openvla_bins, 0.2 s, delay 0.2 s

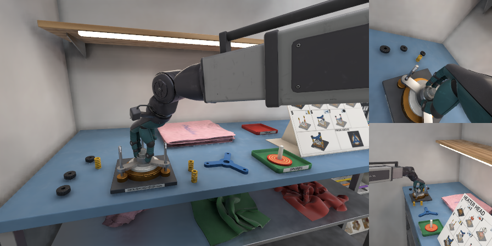R -122 92 502, -2 96 26, -71 -20 68, 32, tips 15 22 122, 24 69 123, 6 70 123, -9 30 76, -18 31 67. Base. Camera 291, 2 -96 -26

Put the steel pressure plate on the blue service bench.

128 112 123 128 128 128 48 128 128 128 128 128 128 128 128 128 128 128 127 128 127 126 128 128 128
